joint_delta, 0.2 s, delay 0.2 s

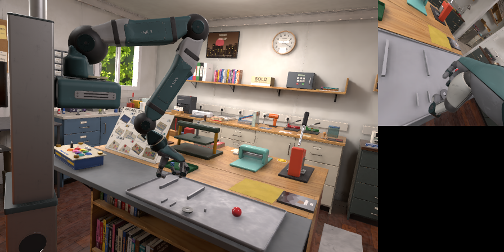R joints 21 68 141 -67 0, 344 -95 100, 0 1 -100, 93 -37 0, 30, tips 16 16 108, 16 78 108, 6 44 74. Torso joints 860. Base. Camera -138 -836 452, 58 80 -16, 82 -57 9

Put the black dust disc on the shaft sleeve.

R629499425576497501t500500500i500501500m500500500 B500500500
